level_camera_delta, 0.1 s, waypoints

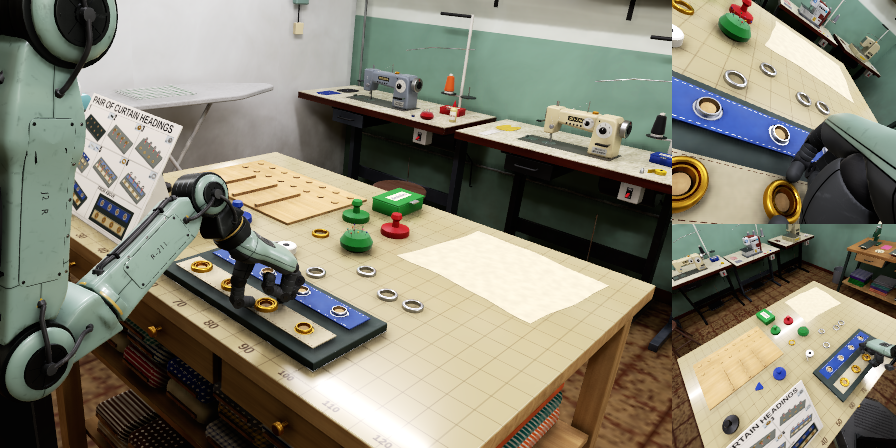R -86 565 976, 0 100 -1, 92 0 39, 25, tips 22 26 129, 22 85 131, 8 54 76, -14 52 67. Base. Camera 595, 3 37 93, 100 -7 0

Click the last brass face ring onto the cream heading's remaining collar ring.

R501480503500500500505t500497501i500505500m500500504r500498503 B500500501
